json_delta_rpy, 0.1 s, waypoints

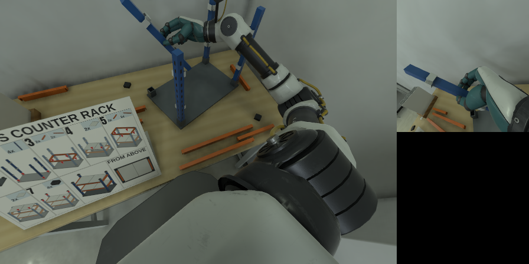R 561 -299 256, 19 92 -33, 98 -21 -2, 15, tips 14 31 124, 23 60 125, 6 61 124, -9 41 58, -21 38 54. Base. Head -38 57. Camera 99 -49 592, 32 -33 -89, -62 -78 7

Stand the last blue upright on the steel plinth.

{"arm": {"position": {"x": 3.8, "y": 23.2, "z": 17.6}, "rotation": {"roll": 12.2, "pitch": 0.5, "yaw": 6.5}, "grip": 0.00, "thumb": {"thumb_x": 2.7, "thumb_y": 19.4, "thumb_z": -6.6}, "index": {"index_x": -1.6, "index_y": -10.7, "index_z": -3.8}, "middle": {"middle_x": 0.2, "middle_y": -7.7, "middle_z": -3.0}, "ring": {"ring_x": -0.1, "ring_y": 0.2, "ring_z": -0.4}, "little": {"little_x": 0.5, "little_y": -0.1, "little_z": 0.2}}, "base": {"forward": -0.3, "left": -0.1, "turn_left": 0.0}, "head": {"pan": -0.1, "tilt": -0.1}}
